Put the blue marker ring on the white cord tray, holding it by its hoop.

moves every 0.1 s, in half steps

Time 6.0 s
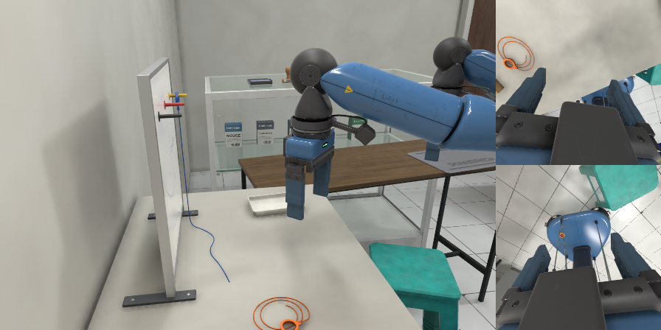C522 R613578460500600500556500583094e688544452 L526578396500600500556500583094e600536373

hold
hold
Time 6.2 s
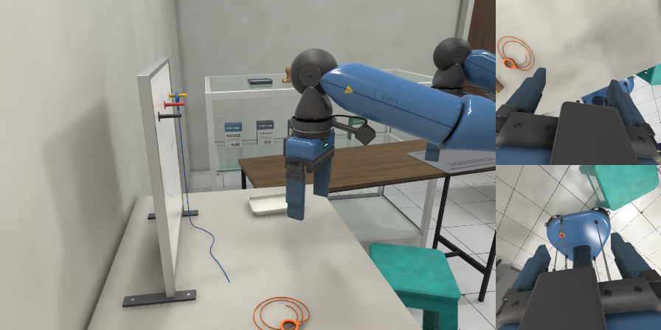C522 R613578460500600500556500583094e688544452 L526578396500600500556500583094e601536373

hold
hold
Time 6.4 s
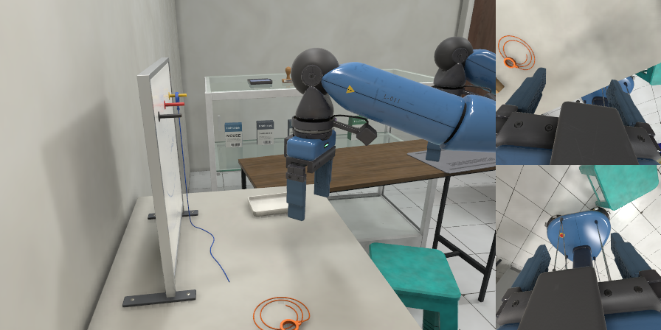C522 R613578459500600500556500583094e688544452 L526578395500600500556500583094e601536373

hold
hold
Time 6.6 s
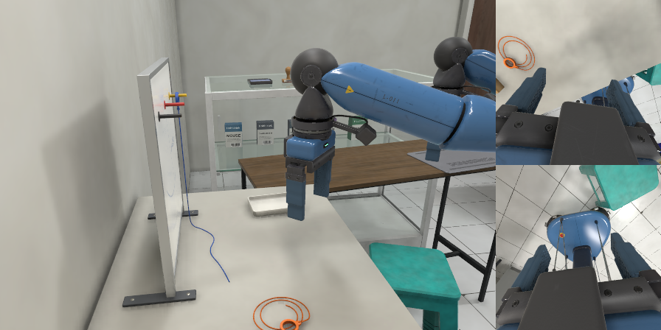C522 R613578460500600500556500583094e688544452 L526578396500600500556500583094e601536373

hold
hold
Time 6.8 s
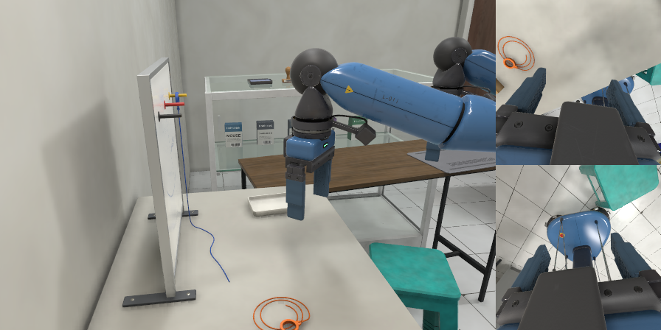C522 R613578460500600500556500583094e688544452 L526578396500600500556500583094e601536373

hold
hold
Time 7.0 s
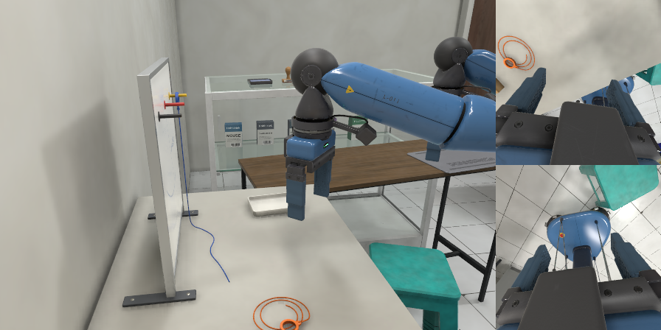C522 R613578460500600500556500583094e688544452 L526578395500600500556500583094e601536373

hold
hold
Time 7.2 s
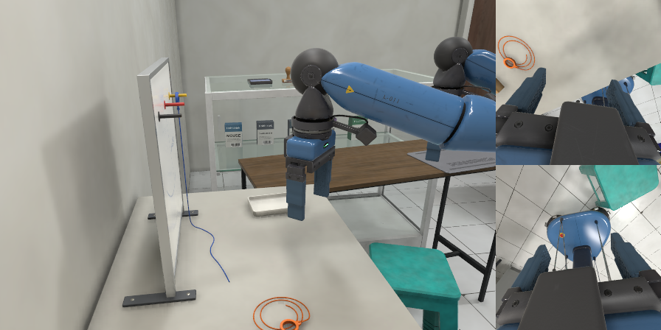C522 R613578460500600500556500583094e688544452 L526578395500600500556500583094e601536373

hold
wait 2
B499500500
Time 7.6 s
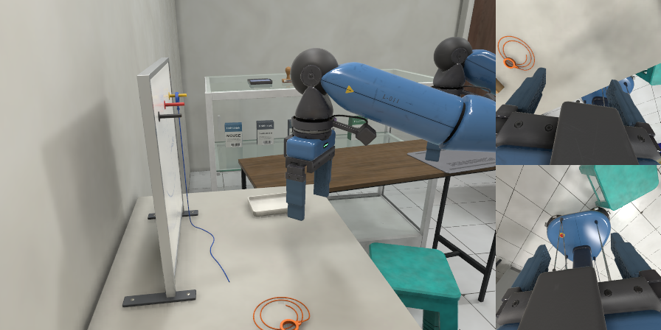C522 R613578460500600500556500583094e688544452 L526578395500600500556500583094e601536373

B497501500
B495502500
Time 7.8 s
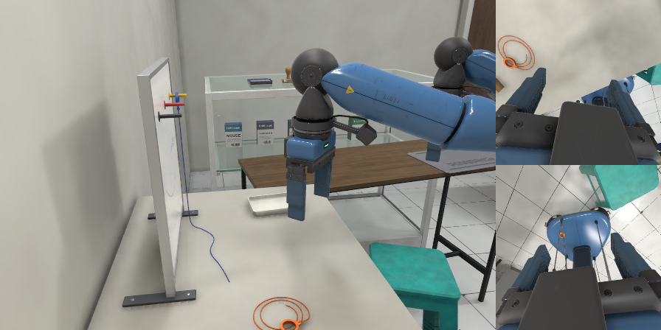C522 R613578460500600500556500583094e689544451 L526578395500600500556500583094e601536372

B495502500
B501500499
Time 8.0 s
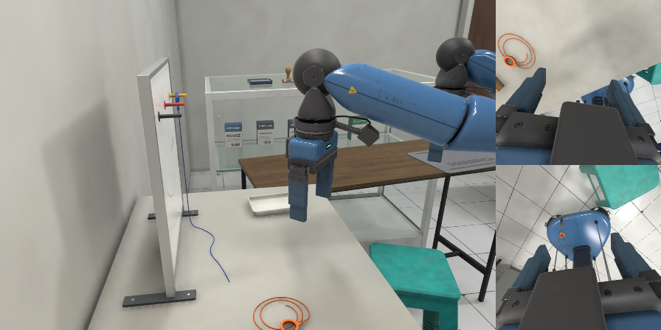C522 R614578459500600500556500583094e689544450 L527578394500600500556500583094e602536371

B505504492
B508515477
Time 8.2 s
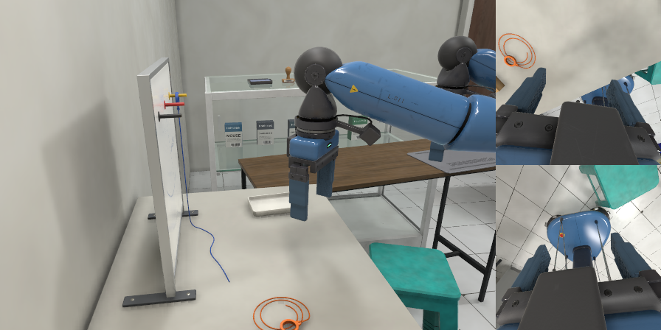C522 R614577459499600500557500582094e689544450 L527577395500600500557500582094e600536372

B512526460
B516534447
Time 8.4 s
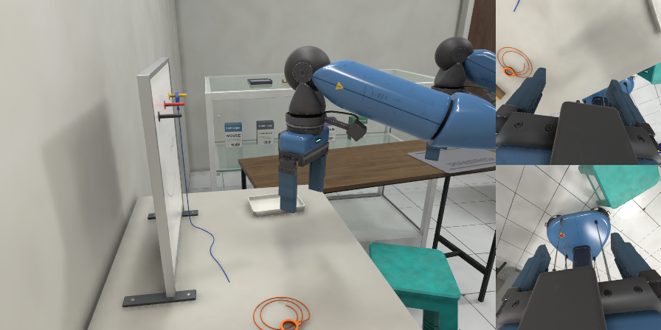C522 R614578460499600500560501580094e687544447 L524577401500600500560501580094e594536374

B518539440
B519541437
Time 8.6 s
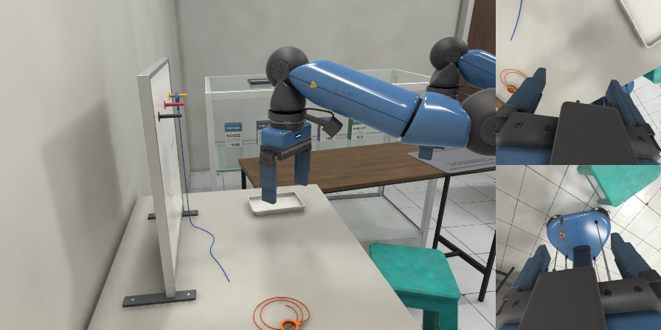C522 R611578462500600500569500573094e684544442 L515578412500600500568500573094e585536378

B518539440
B515533448
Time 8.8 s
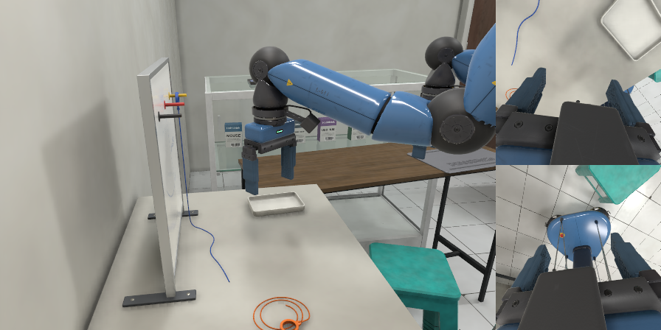C522 R609578463500600500575500566094e680544436 L508578422500600500575500566094e575536382

B511523462
B506512479
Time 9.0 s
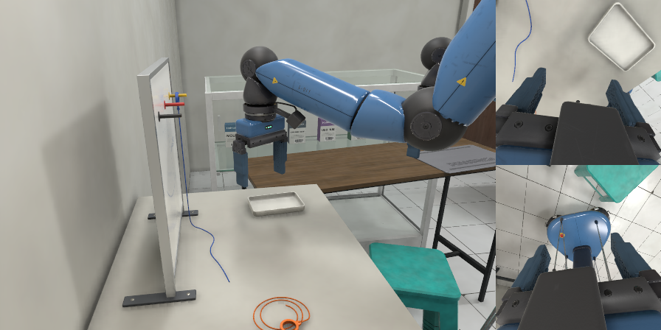C522 R607578465500600500579500561094e678544433 L505578431500600500579500561094e569536386

hold
hold
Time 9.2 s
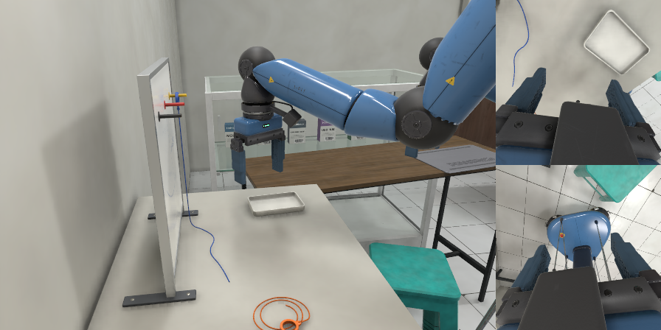C522 R608578465500600500580500560094e677544433 L504578433500600500580500560094e568536387

hold
hold
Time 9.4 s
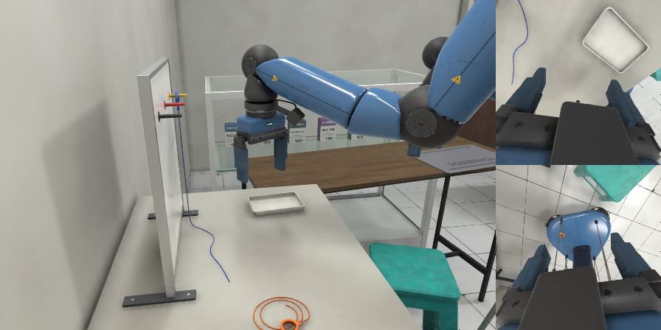C522 R609578465500600500580500560094e677544433 L506578432500600500580500560094e569536387

hold
hold
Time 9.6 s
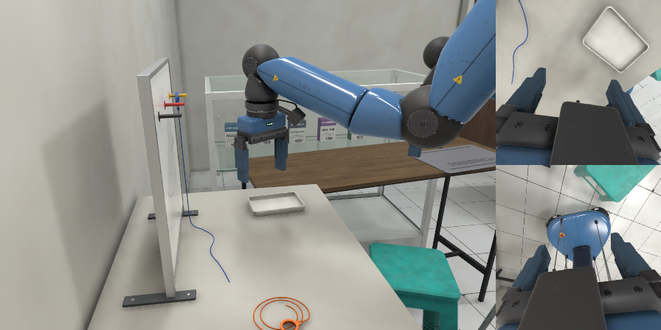C522 R609578465500600500580500560094e677544433 L506578432500600500580500560094e569536387

hold
hold
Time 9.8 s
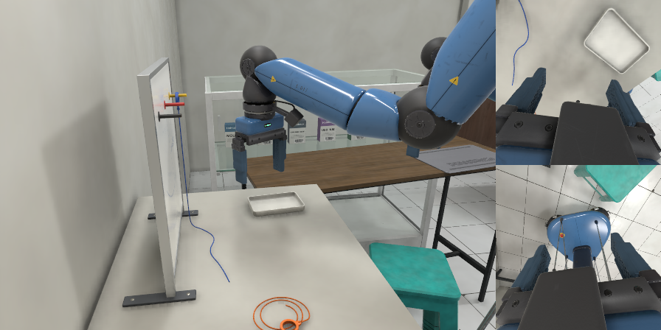C522 R608578465500600500580500560094e677544433 L505578432500600500580500560094e569536387

hold
hold
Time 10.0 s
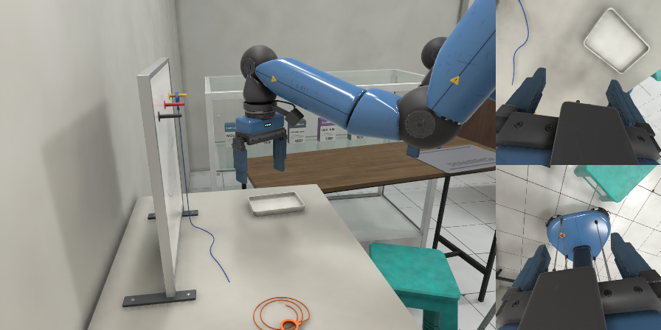C522 R608578465500600500580500560094e677544433 L505578432500600500580500560094e569536387

L494490499503494508496
L488480500506490517493
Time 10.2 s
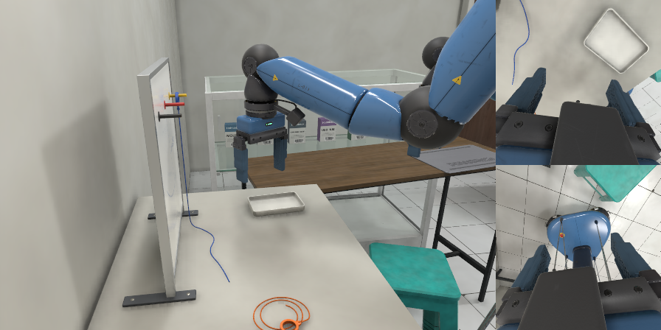C522 R609578465500600500580500560094e677544433 L505577432498600501579501562094e569536386

L484472500509486523500
L484464500512482527489
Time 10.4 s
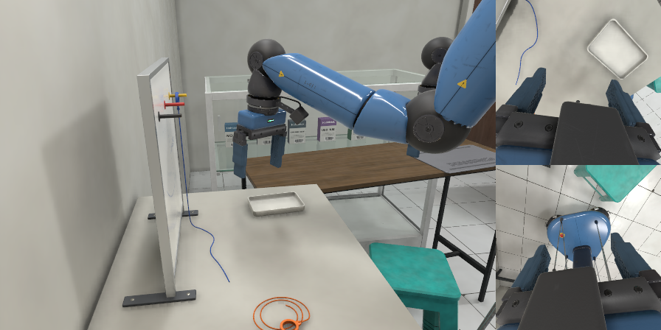C522 R608578465500600500580500560094e677544433 L503574432489599504575506566094e572538385

L484462500514482528500
L484462500512482531497
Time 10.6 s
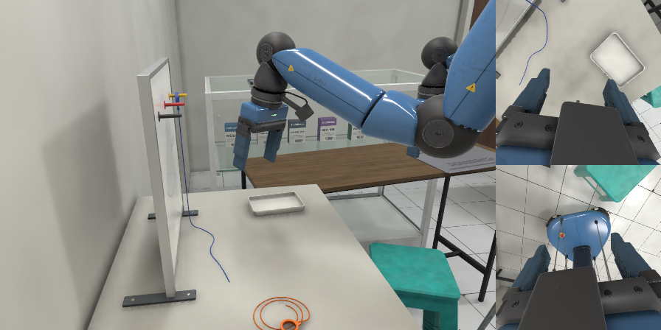C522 R608578465500600500580500560094e677544433 L501570432478597508569510571083e575539383

L482462502512480531500
L482462502512480529496
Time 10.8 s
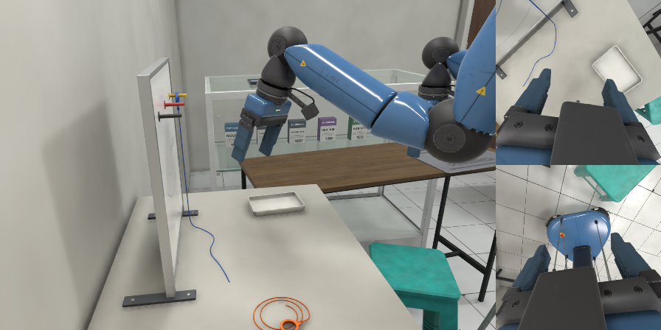C522 R609578465500600500580500560094e677544433 L499565432466594510562514577080e578540381

L482462500512482529500
L482462500512482531497
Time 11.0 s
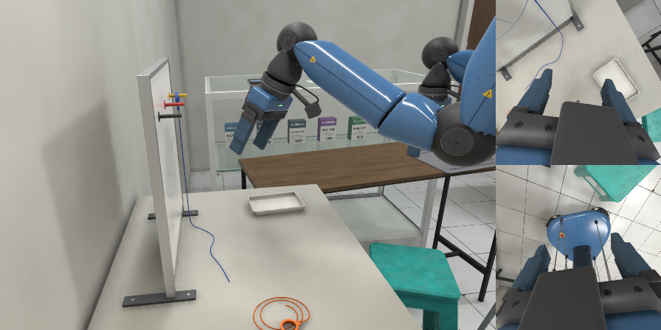C522 R608578465500600500580500560094e677544433 L497561433455589511555517582076e581541380

L482462500512482531500
L482460500512482529496
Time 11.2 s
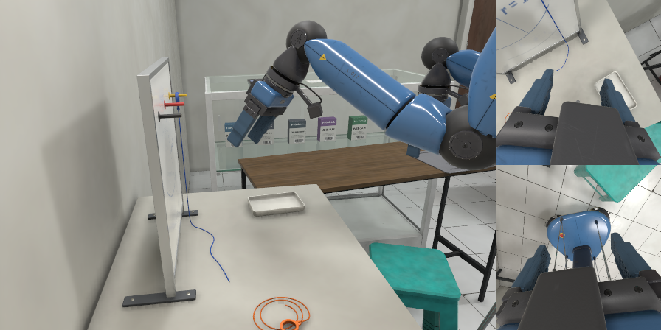C522 R608578465500600500580500560094e677544433 L495557433445582512547519586073e583542379

L482462500512482529500
L482462500514482530497
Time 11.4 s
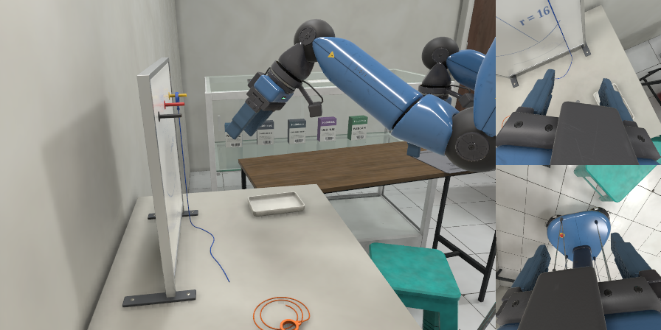C522 R608578465500600500580500560094e677544433 L493553433435575511538519590069e585542378

L482462500514482530500
L480464501512480531496
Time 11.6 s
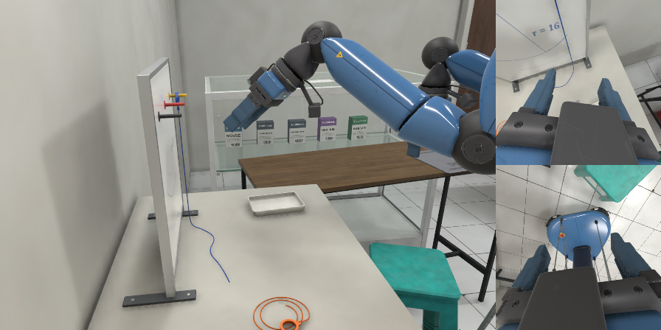C522 R608578465500600500580500560094e677544433 L491549433426567510530518594066e587543377

L478464501512480531500
L478464499512482529497
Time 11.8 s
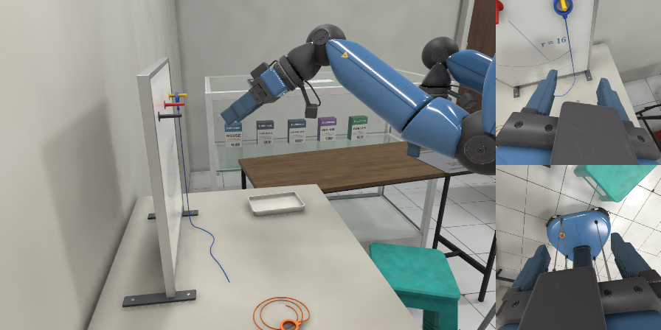C522 R608578465500600500580500560094e677544433 L489545433418557507520517597062e588543376

L478466499512482529500
L476466499512482531496
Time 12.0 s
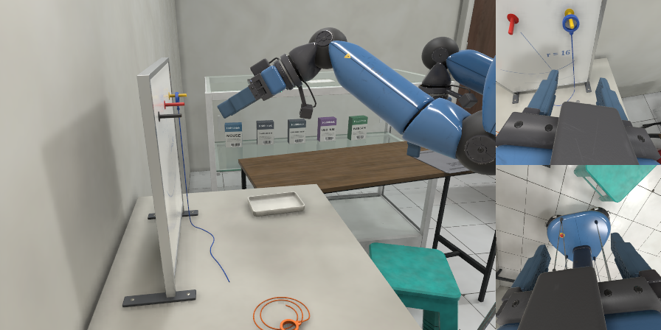C522 R608578465500600500580500560094e677544433 L486541433412548504512514598059e588543377

L472468500512482531500
L469472498512482529497
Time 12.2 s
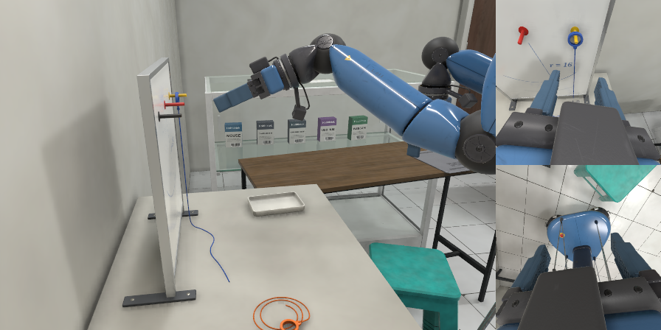C522 R608578465500600500580500560094e677544433 L483537433407537499503510599055e588543378

L469480496512482527500
L471486496510484525496
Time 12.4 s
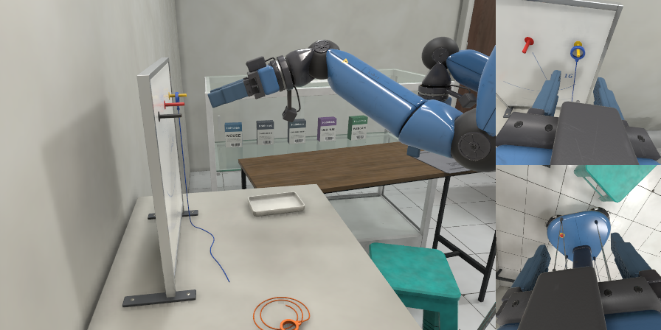C522 R608578465500600500580500560094e677544433 L480535432404528494495506600052e587543379

L475490497509488519500
L480494499506490515500
